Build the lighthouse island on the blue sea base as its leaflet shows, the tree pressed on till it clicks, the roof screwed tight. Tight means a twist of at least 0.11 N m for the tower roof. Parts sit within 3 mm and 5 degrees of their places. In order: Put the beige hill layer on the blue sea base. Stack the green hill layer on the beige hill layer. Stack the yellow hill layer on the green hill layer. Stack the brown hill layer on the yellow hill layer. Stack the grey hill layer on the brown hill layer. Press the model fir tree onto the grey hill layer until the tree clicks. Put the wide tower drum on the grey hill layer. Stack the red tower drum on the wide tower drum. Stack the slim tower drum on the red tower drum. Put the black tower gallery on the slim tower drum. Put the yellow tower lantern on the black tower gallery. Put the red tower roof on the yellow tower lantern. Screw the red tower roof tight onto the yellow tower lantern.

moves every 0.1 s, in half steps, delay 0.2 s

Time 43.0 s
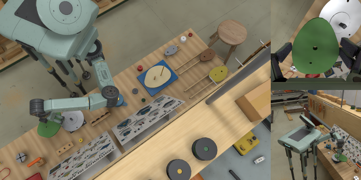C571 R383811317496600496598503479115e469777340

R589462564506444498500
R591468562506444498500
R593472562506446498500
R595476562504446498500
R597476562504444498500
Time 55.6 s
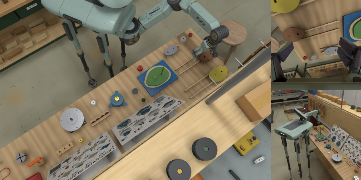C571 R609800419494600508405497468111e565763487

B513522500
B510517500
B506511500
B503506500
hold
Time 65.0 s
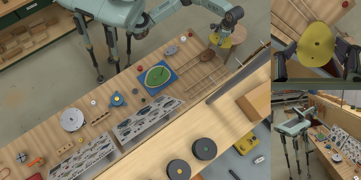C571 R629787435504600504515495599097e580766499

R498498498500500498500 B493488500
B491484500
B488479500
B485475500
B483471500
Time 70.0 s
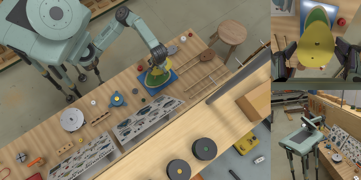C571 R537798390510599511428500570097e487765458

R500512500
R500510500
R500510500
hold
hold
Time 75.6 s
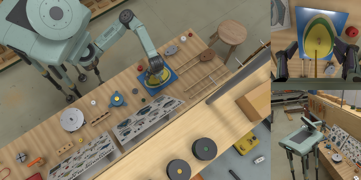C571 R534820385509599507435500576092e492776461

R490464480
R496484490
hold
hold
hold
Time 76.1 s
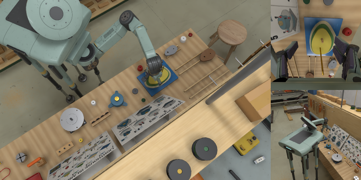C571 R531807377509599507439500579092e493769454

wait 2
B501502501
B503507505
B507514511
B511521517
R502500502 B514529523
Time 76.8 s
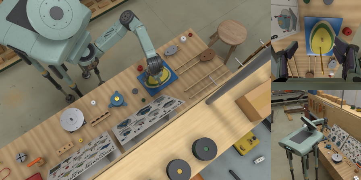C571 R532807378509599507438500579092e494769455

B516534527
B518539531
B519541533
B520543534
B520543533
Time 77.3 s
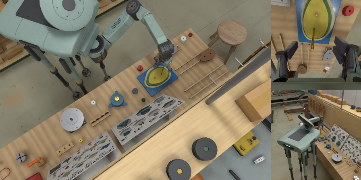C571 R548807403508599508432500573092e504769476

B519541532
B517537530
B515533527
B513528522
B510520516
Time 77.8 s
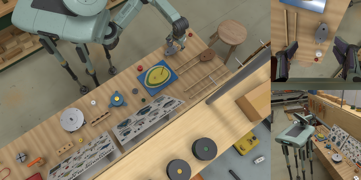C571 R570807442507599509423500564092e517769512

B507513511
hold
hold
hold
R512508494 B500501500
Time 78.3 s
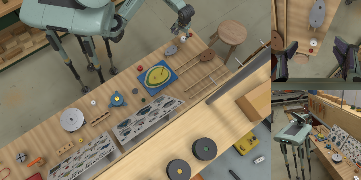C571 R576807457507599509420500561092e520769521

R532518489500502500500
R556530477
R571536467500504500500
R585540459500506498500
R595542458500508498500
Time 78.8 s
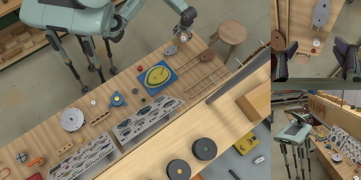C571 R582810454507599509421500561092e524771518

R599538458500510498500
R601534454500512498500
R603530452502514496500
R599528456502516496500
R591536460502520496500
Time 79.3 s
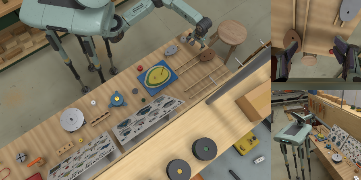C571 R606820444507599508426499567092e540777501

R575544467502520496500
R552544477500516496500
R526534490500508496500
R510520498500504496500
hold
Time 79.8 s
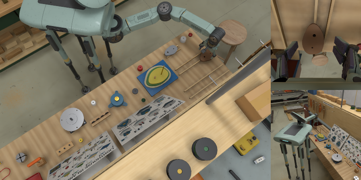C571 R627830434509599508437499578092e550785482

hold
hold
R502510502
R502522502
R502534502
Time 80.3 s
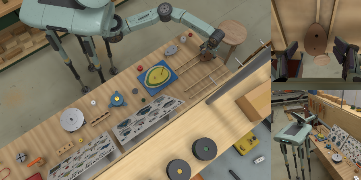C571 R628832434510599508438500578092e550786483

R502536500
R502534502
R500530502
R500522500
R500516500
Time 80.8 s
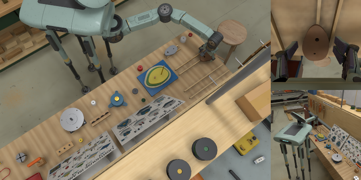C571 R628840435510599508438500578092e551790484

R500508500
hold
hold
R500500500500500500475
hold
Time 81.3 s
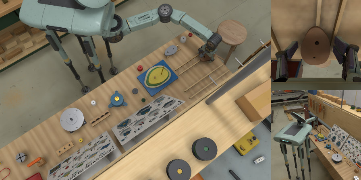C571 R628843435510599508438500578092e551791485

hold
hold
hold
hold
hold
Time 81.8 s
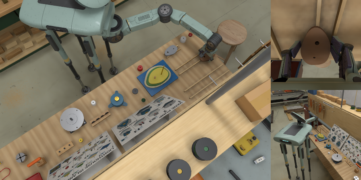C571 R628843435510599508438500578078e551791485

hold
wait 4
R502500498
hold
hold
hold
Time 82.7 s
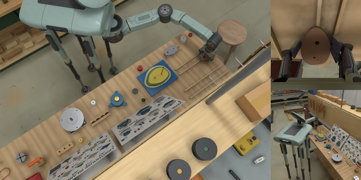C571 R628843434510599508438500578078e551791485

R500486500
R500472500
R498456502500498500500
R496446504
R494426508500496500500
R490408514500492500500
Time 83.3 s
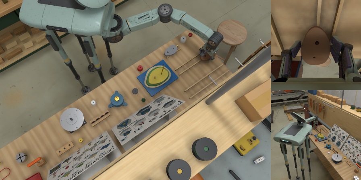C571 R628838435510599508438500578078e550789484

R486394518500488500500
R484392522500486500500
R484392522500490500500
R484394520
R486398518
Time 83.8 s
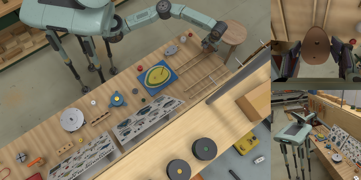C571 R625812439510599508431501572078e546775482

R486408516
R490432514
R494456510
R498480504
hold
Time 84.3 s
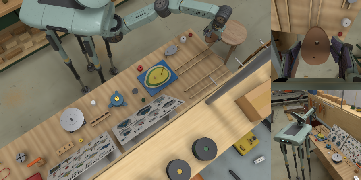C571 R622790443510599509431501572078e543766476

R500500500
hold
B500499500
B495496497
B485490491
B474483483
